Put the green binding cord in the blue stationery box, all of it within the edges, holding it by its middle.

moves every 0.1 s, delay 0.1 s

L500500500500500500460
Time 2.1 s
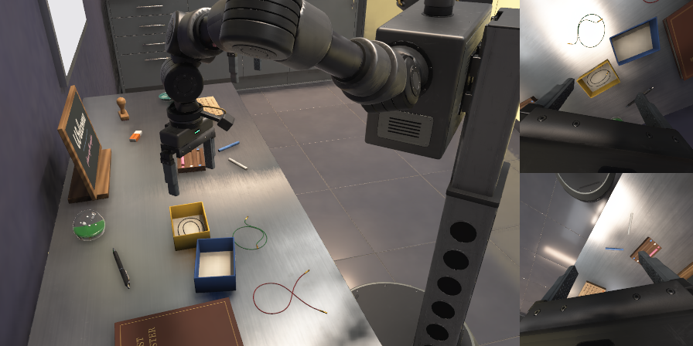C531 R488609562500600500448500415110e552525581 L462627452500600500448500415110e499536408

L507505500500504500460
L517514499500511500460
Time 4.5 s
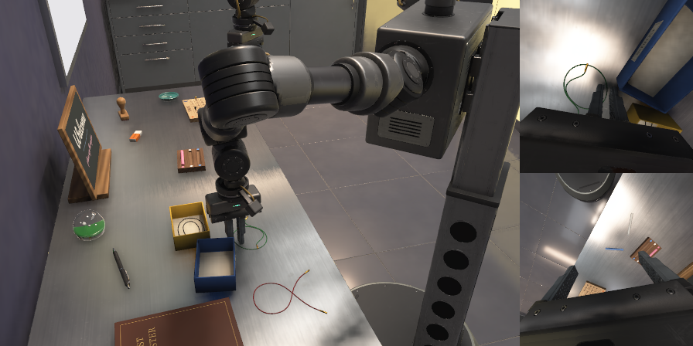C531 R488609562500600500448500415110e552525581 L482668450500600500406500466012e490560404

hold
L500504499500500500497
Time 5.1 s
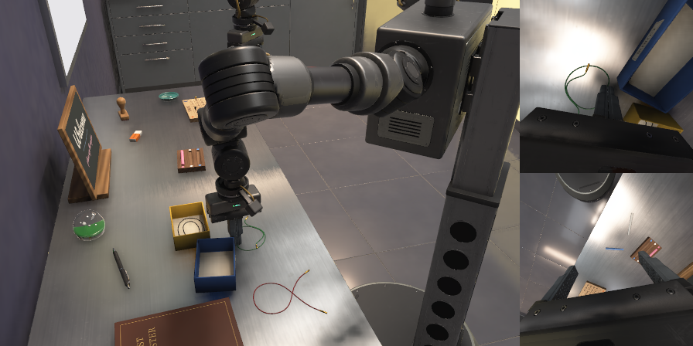C531 R488609562500600500448500415110e552525581 L482668451500600500406501466000e490560404

R499500500
hold
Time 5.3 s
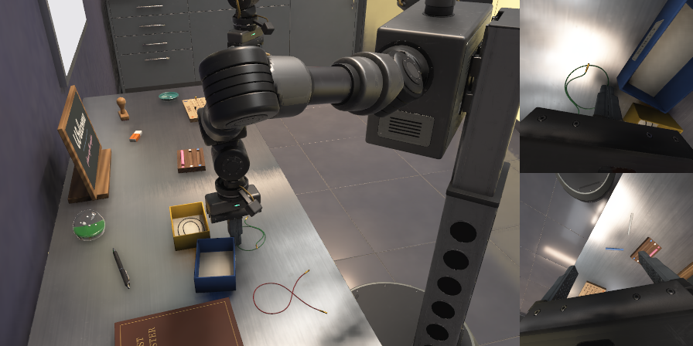C531 R489609562500600500448500415110e552525581 L482668451500600500406500466000e490560404

hold
hold
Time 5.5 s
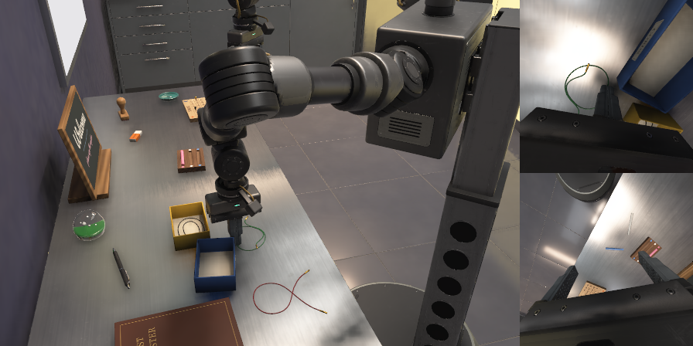C531 R488609562500600500448500415110e552525581 L482668451500600500406500466000e490560404

L500494499500498500500
L500482499499496500500
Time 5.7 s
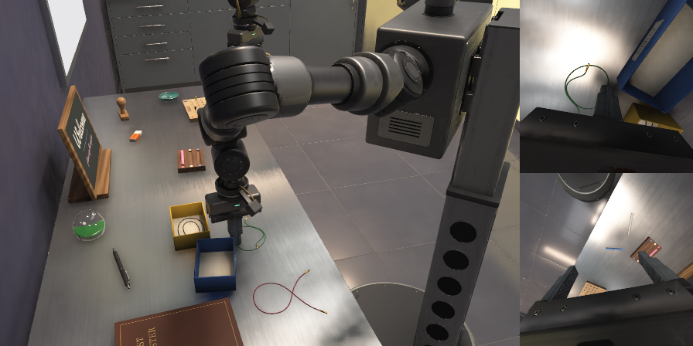C531 R488609562500600500448500415110e552525581 L482668451500600500406500466000e490560404

L499465500500492500500
L500452500500489500500
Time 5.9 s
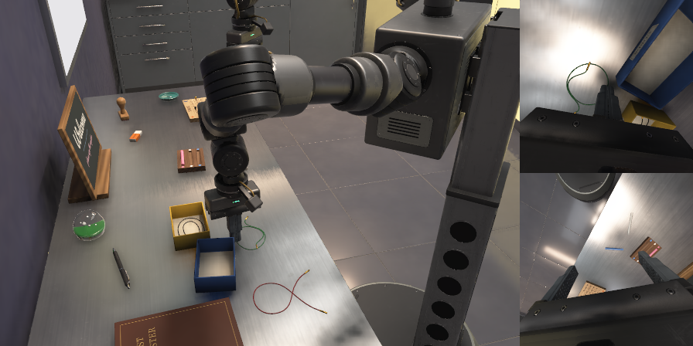C531 R488610562500600500448500415110e552525581 L482664450500600500407500463000e491558403

L501445501500485500500
L501441500499482500500
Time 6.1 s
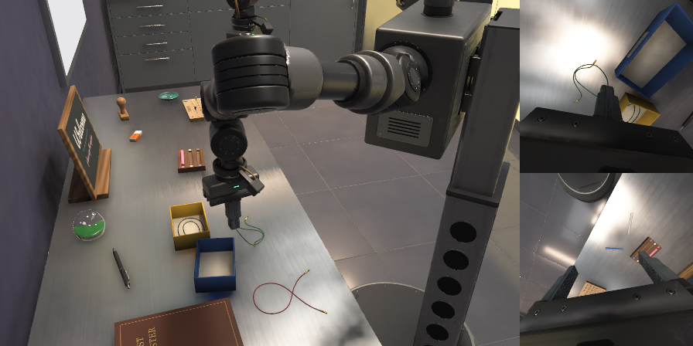C531 R488609562500600500448500415110e552525581 L482653450500600501411500455000e495554400

L499441499499479500500e524468495
L498441498499477500500e526466497
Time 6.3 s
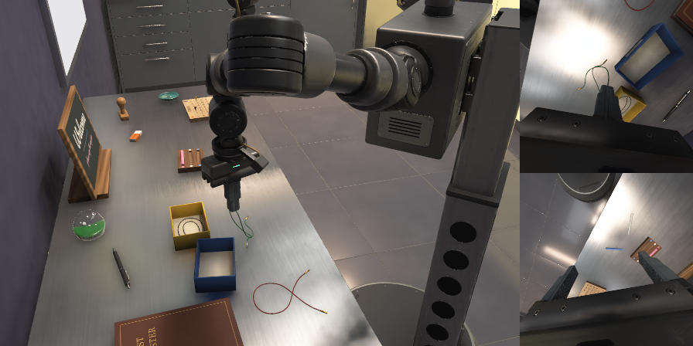C531 R488609562500600500448500415110e552525581 L482642450500600500417500444000e500547399

L498441497500473499500e531456504
L498442496500471499500e533454507
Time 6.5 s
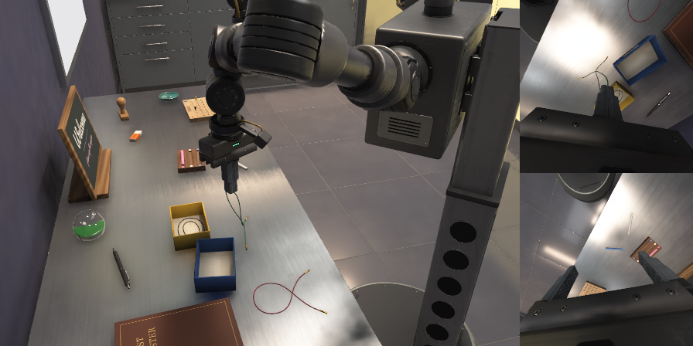C531 R488609562500600500448500415110e552525581 L481630450500600500428500431000e505541398

L497446494500469500500
L495452492500469500500
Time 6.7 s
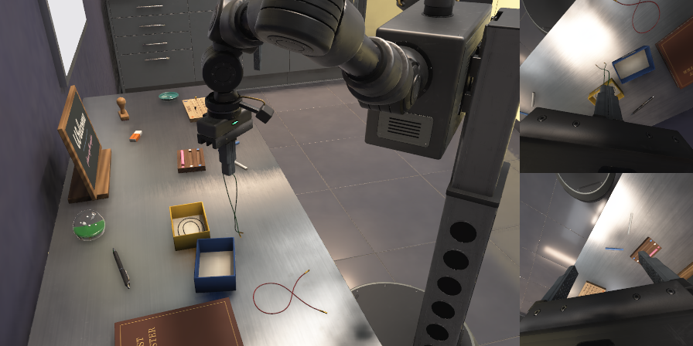C531 R488609562500600500448500415110e552525581 L481619449500600500444500417000e512532399

L491462487500470500500e524473508
L488472483500473499500e519476510
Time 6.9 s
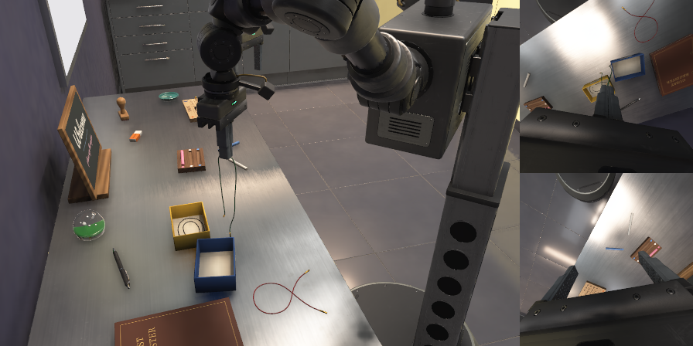C531 R488609562500600500448500415110e552525581 L480609447500600500463500407000e517526400

L487483480499479499500
L486491479499485500500
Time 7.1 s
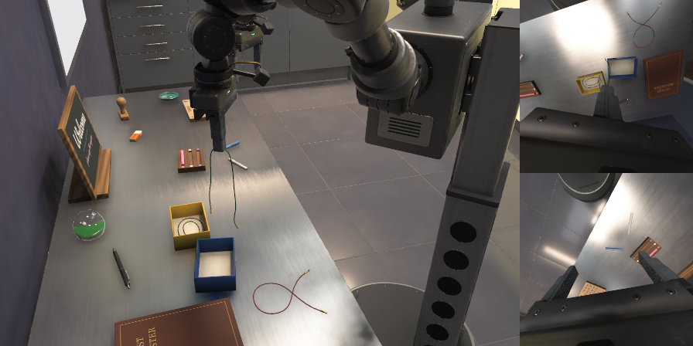C531 R488609562500600500448500415110e552525581 L477604443500600500480500402000e522521402

L487498481500491500500
R500500499 L490502485500496500500
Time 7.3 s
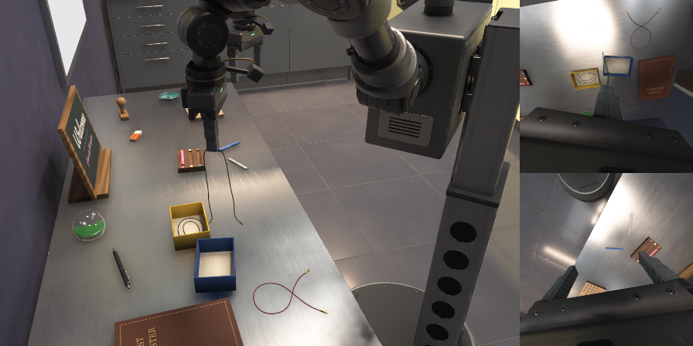C531 R488609563500600500448500415110e552525581 L474603439500600500489500401000e523520402

L495502492
L499501497
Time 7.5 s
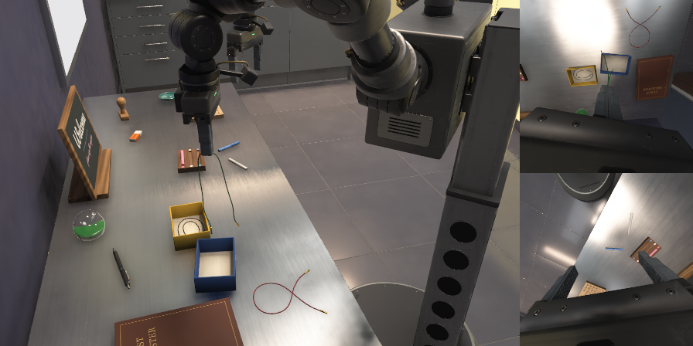C531 R488609562500600500448500415110e552525581 L472604437501600500491500400000e523521401

hold
hold
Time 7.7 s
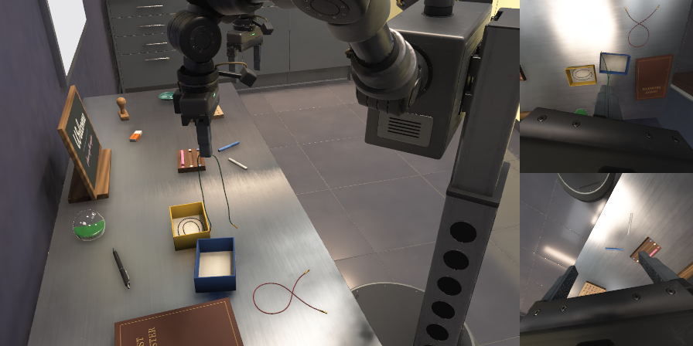C531 R488609562500600500448500415110e552525581 L472604436501600500491500400000e523521401

hold
hold
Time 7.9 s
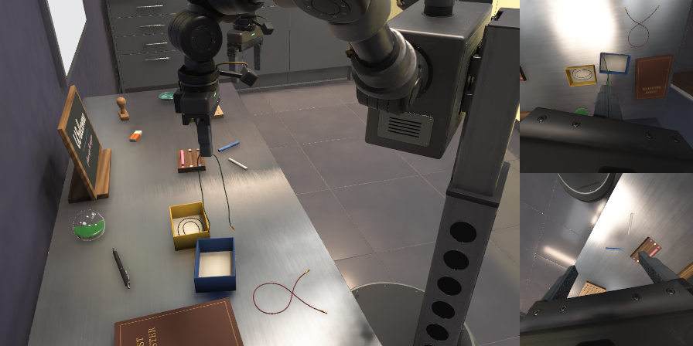C531 R488609562500600500448500415110e552525581 L472604436501600500491500400000e523521401

hold
hold
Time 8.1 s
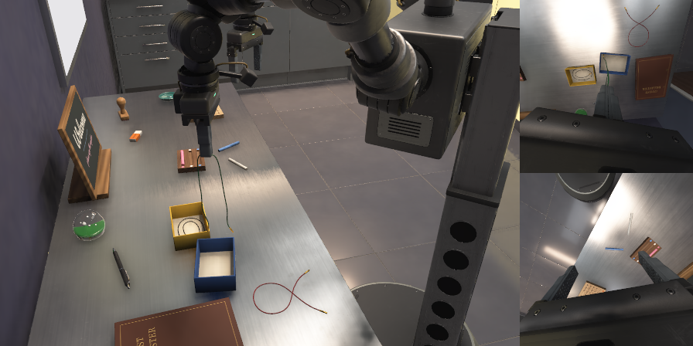C531 R488609562500600500448500415110e552525581 L472604436501600500491500400000e523521401

hold
hold
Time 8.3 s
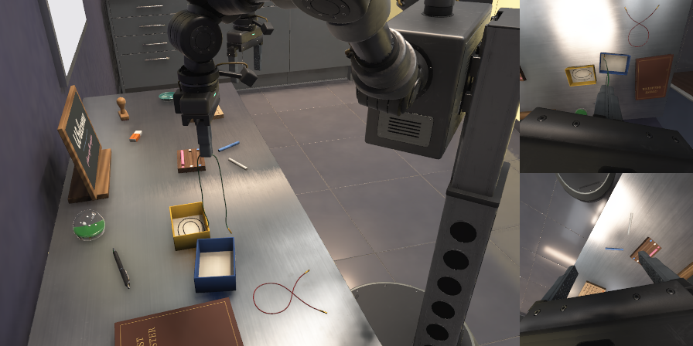C531 R488609562500600500448500415110e552525581 L472604436501600500491500400000e523521401

hold
hold
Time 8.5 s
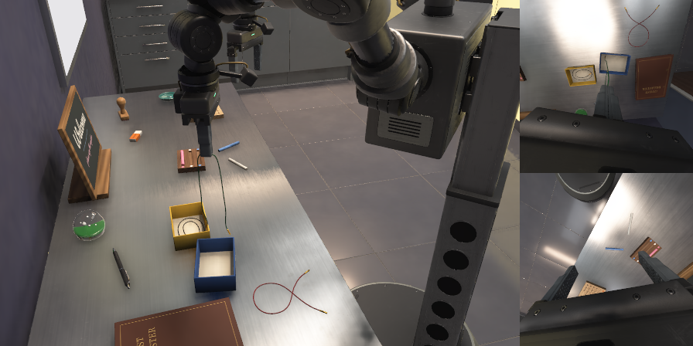C531 R488609562500600500448500415110e552525581 L472604436501600500491500400000e523521401

hold
hold
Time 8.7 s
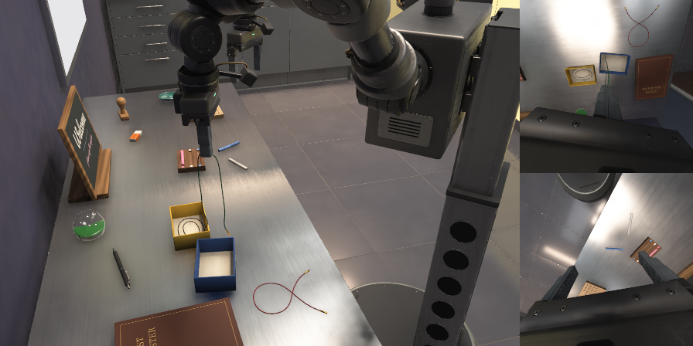C531 R488609562500600500448500415110e552525581 L472604436501600500491500400000e523521401

hold
hold
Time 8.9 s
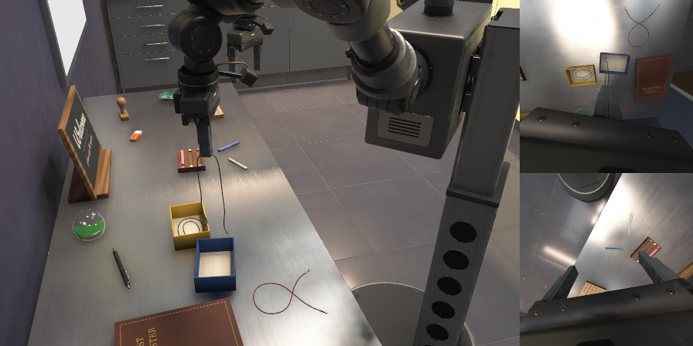C531 R488609562500600500448500415110e552525581 L472604436501600500491500400000e522521401

hold
hold
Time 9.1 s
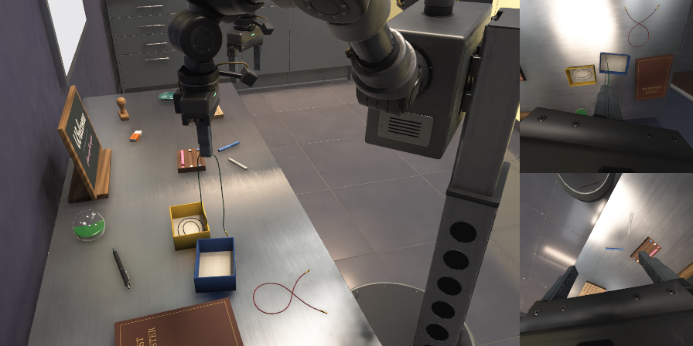C531 R488609562500600500448500415110e552525581 L472604436501600500491500400000e522521401

hold
hold
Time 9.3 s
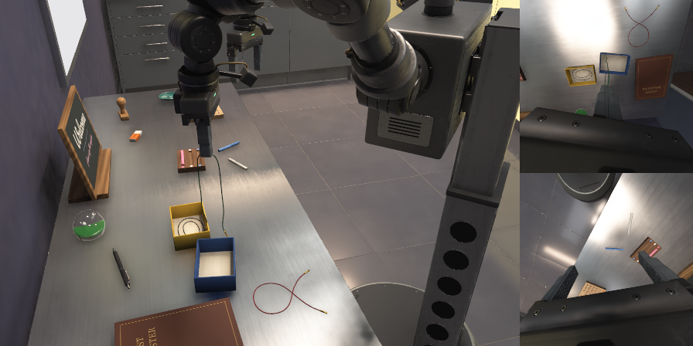C531 R488609562500600500448500415110e552525581 L472604436501600500491500400000e522521401

hold
hold
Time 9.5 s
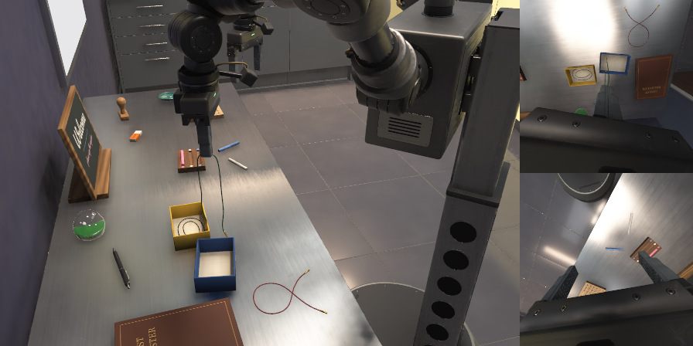C531 R488609562500600500448500415110e552525581 L472604436501600500491500400000e522521401

hold
hold
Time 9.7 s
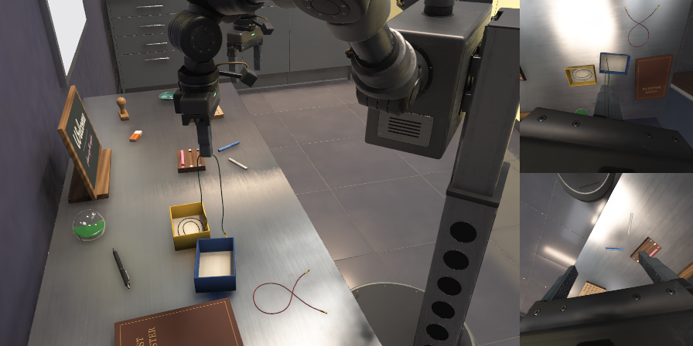C531 R488609562500600500448500415110e552525581 L472604436501600500491500400000e522521401

hold
hold
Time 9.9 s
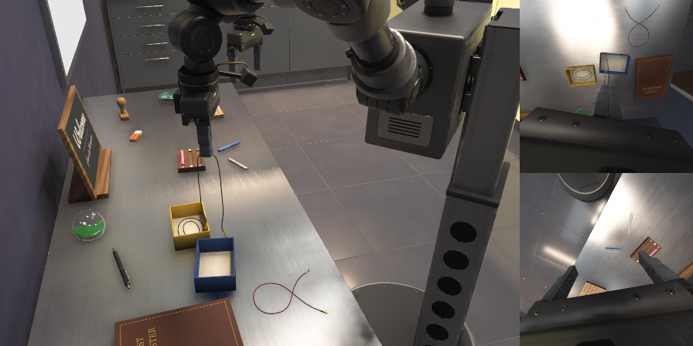C531 R488609562500600500448500415110e552525581 L472604436501600500491500400000e522521401

hold
hold
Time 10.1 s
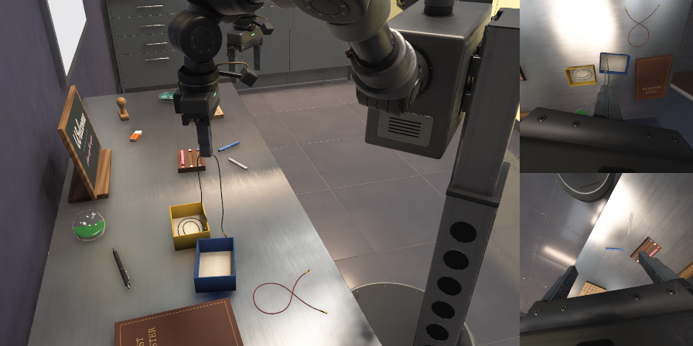C531 R488609562500600500448500415110e552525581 L472604436501600500491500400000e522521401

hold
hold
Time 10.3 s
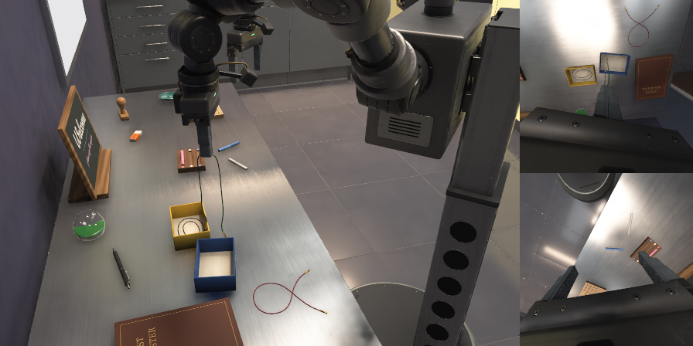C531 R488609562500600500448500415110e552525581 L472604436501600500491500400000e522521401

hold
hold
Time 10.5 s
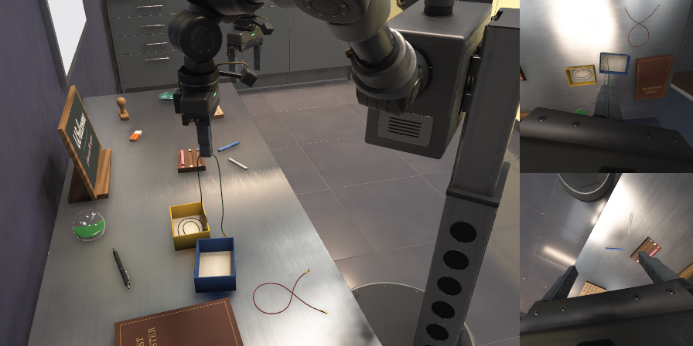C531 R488609562500600500448500415110e552525581 L472604436501600500491500400000e522521401

hold
hold
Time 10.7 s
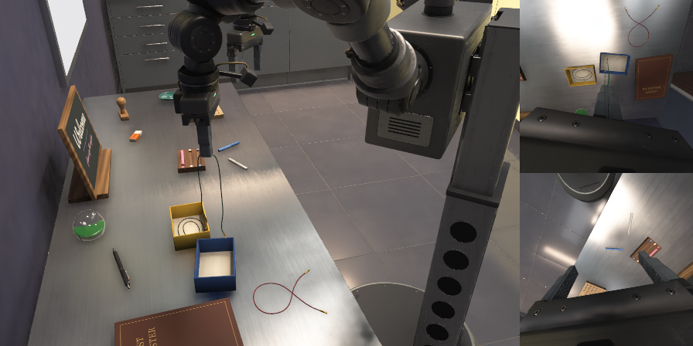C531 R488609562500600500448500415110e552525581 L472604436501600500491500400000e522521401

hold
hold
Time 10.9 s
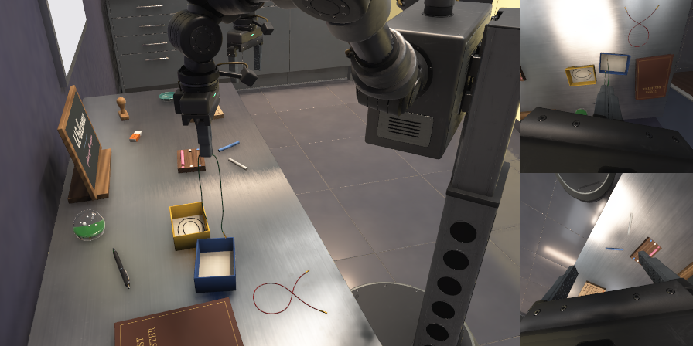C531 R488609562500600500448500415110e552525581 L472604436501600500491500400000e522521401

hold
hold
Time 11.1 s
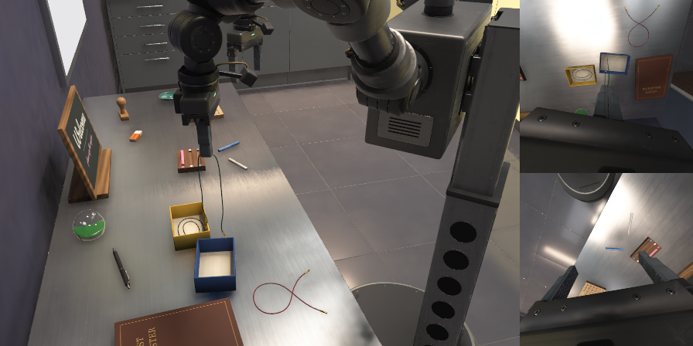C531 R488609562500600500448500415110e552525581 L472604436501600500491500400000e522521401

hold
hold
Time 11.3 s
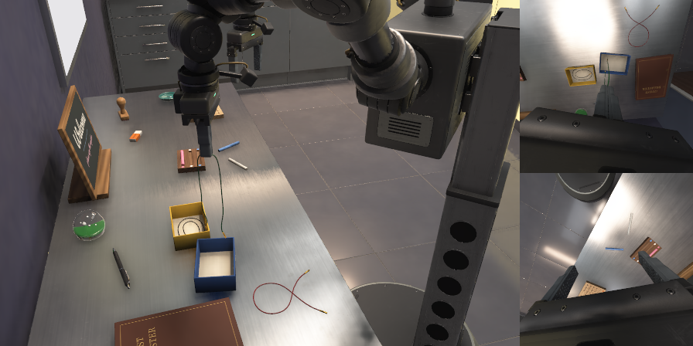C531 R488609562500600500448500415110e552525581 L472604436501600500491500400000e522521401

hold
hold
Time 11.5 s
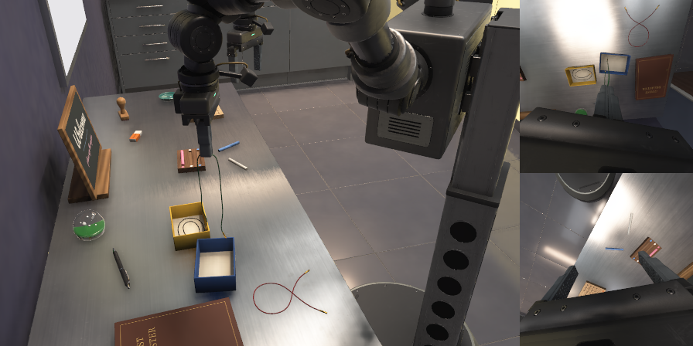C531 R488609562500600500448500415110e552525581 L472604436501600500491500400000e522521401

hold
hold
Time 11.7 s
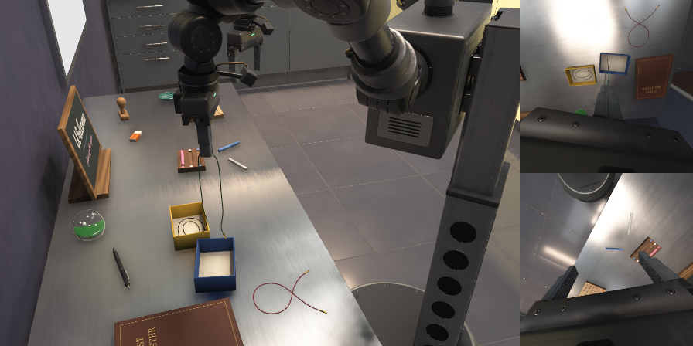C531 R488609562500600500448500415110e552525581 L472604436501600500491500400000e522521401

hold
hold
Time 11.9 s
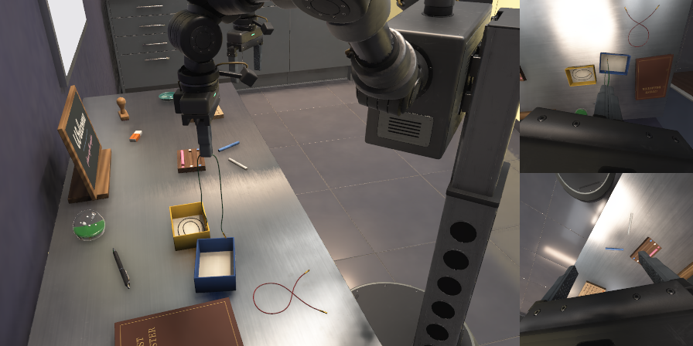C531 R488609562500600500448500415110e552525581 L472604436501600500491500400000e522521401

hold
hold
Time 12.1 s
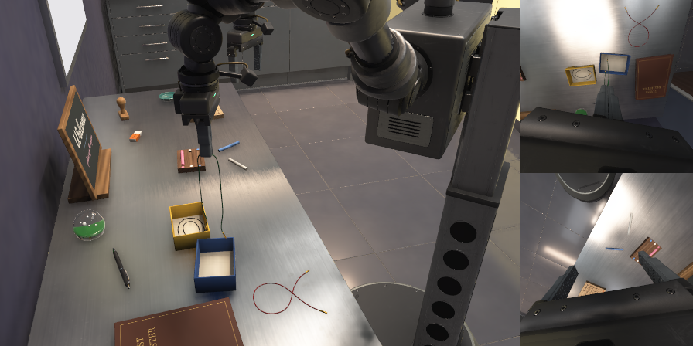C531 R488609562500600500448500415110e552525581 L472604436501600500491500400000e522521401

hold
hold
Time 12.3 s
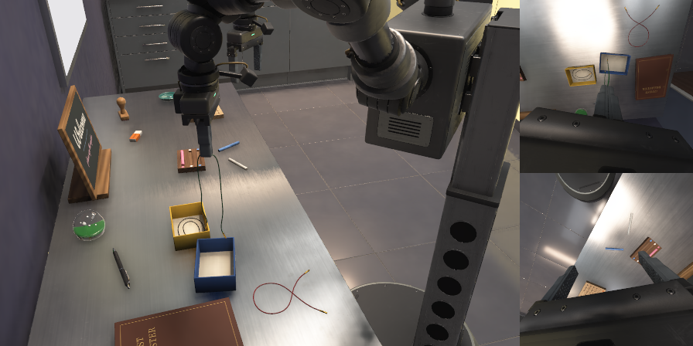C531 R488609562500600500448500415110e552525581 L472604436501600500491500400000e522521401

hold
hold
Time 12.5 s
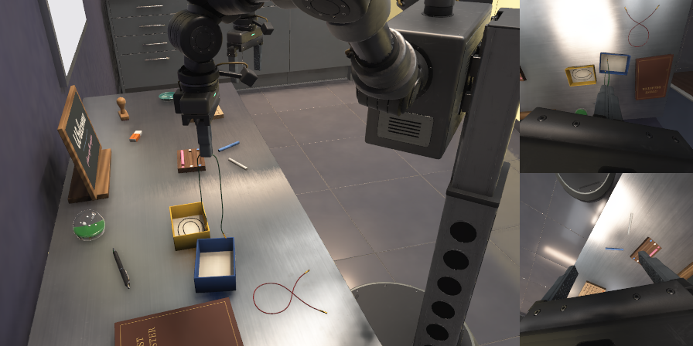C531 R488609562500600500448500415110e552525581 L472604436501600500491500400000e522521401

hold
hold
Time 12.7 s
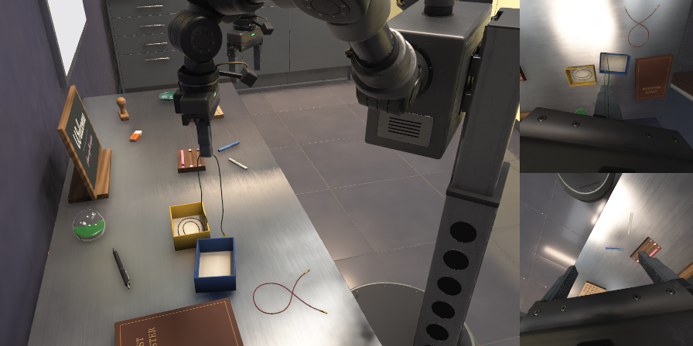C531 R488609562500600500448500415110e552525581 L472604436501600500491500400000e522521401

hold
hold
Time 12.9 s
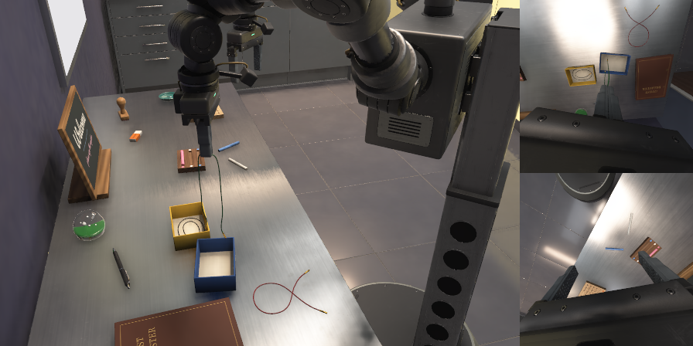C531 R488609562500600500448500415110e552525581 L472604436501600500491500400000e522521401

hold
hold
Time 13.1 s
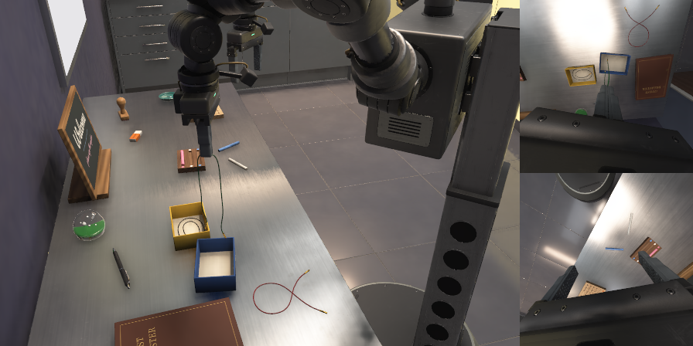C531 R488609562500600500448500415110e552525581 L472604436501600500491500400000e522521401

hold
hold
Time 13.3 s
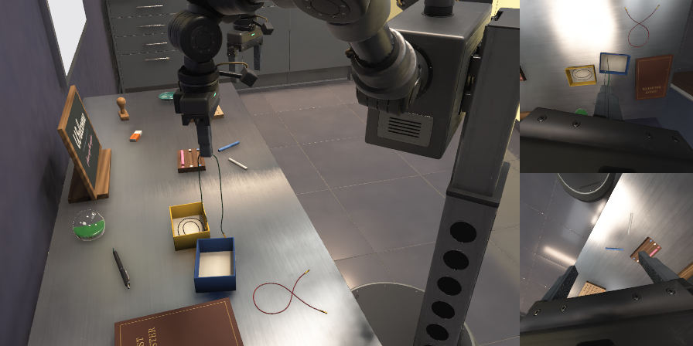C531 R488609562500600500448500415110e552525581 L472604436501600500491500400000e522521401

hold
hold
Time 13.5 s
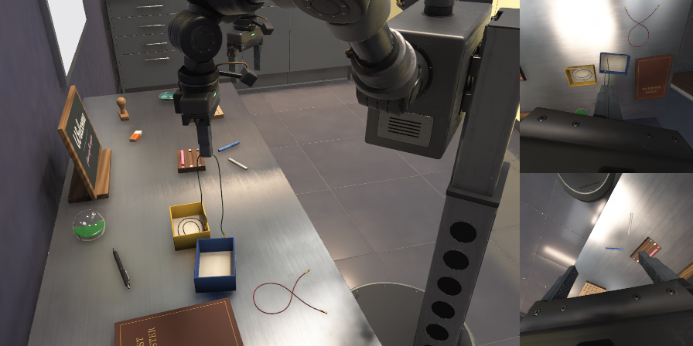C531 R488609562500600500448500415110e552525581 L472604436501600500491500400000e522521401

hold
hold
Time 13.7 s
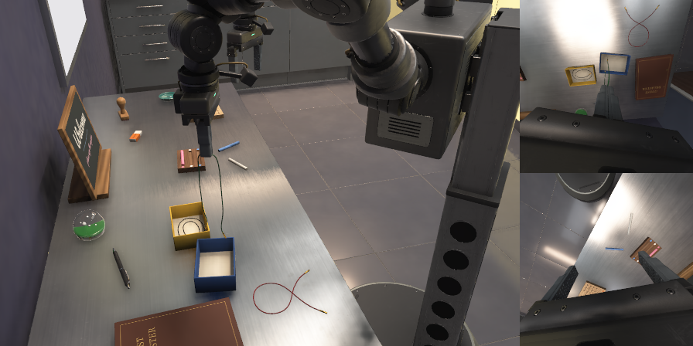C531 R488609562500600500448500415110e552525581 L472604436501600500491500400000e522521401

hold
hold
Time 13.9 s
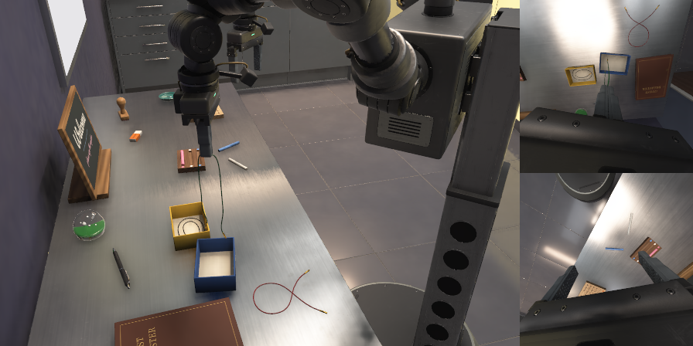C531 R488609562500600500448500415110e552525581 L472604436501600500491500400000e522521401

hold
hold
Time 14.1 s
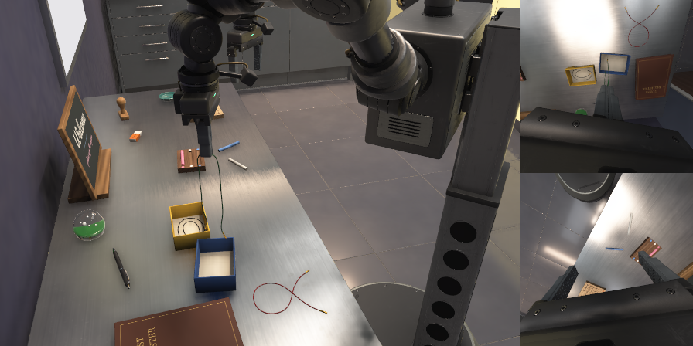C531 R488609562500600500448500415110e552525581 L472604436501600500491500400000e522521401

hold
hold
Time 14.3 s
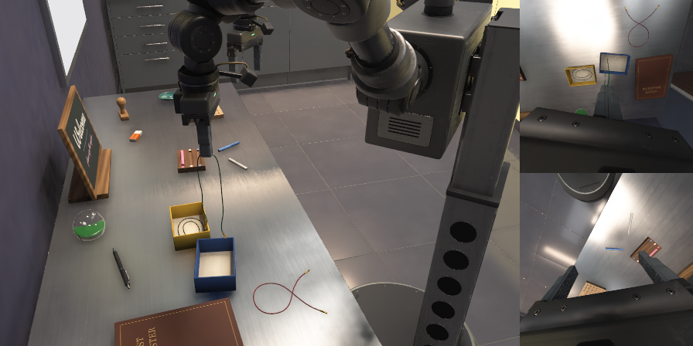C531 R488609562500600500448500415110e552525581 L472604436501600500491500400000e522521401

hold
hold
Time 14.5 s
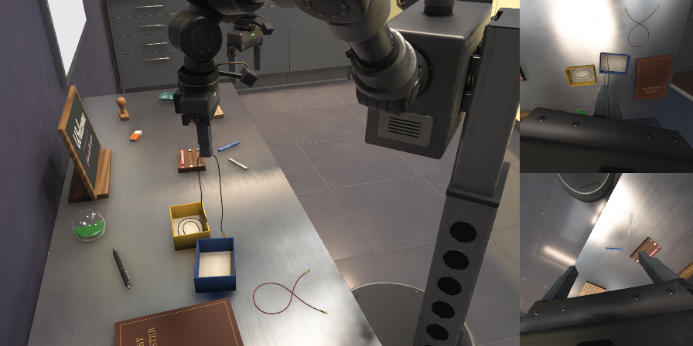C531 R488609562500600500448500415110e552525581 L472604436501600500491500400000e522521401

L499511502
L498522502
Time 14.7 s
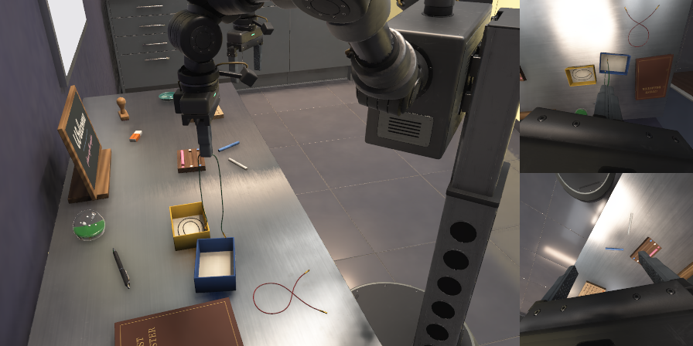C531 R488609562500600500448500415110e552525581 L472604436500600500491500400000e522521401

L499531501
L499533497500500501500
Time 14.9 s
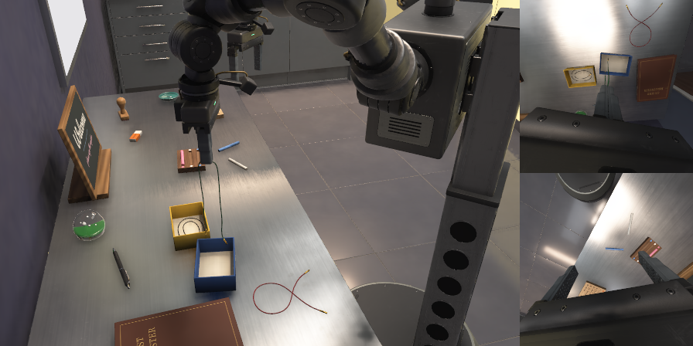C531 R488609562500600500448500415110e552525581 L472609437501600500491500400000e520523400

L501530487
L502524477
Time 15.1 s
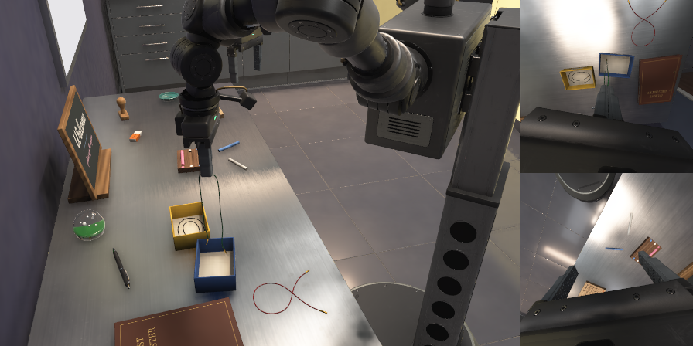C531 R488610562500600500448500415110e552525581 L472616436500600500491500400000e518527398

L503519471
L503519470
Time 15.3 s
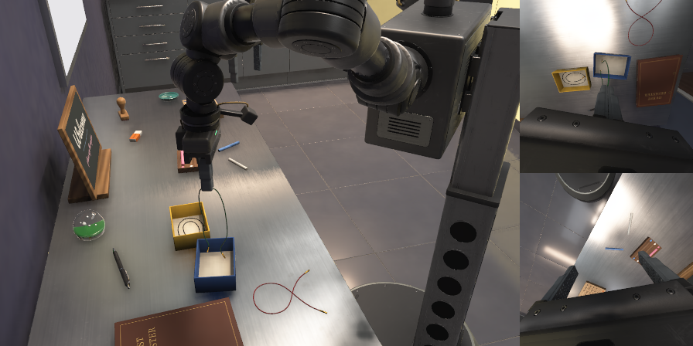C531 R488609562500600500448500415110e552525581 L472621431500600500491500400000e518532395

L502521471
L502523474
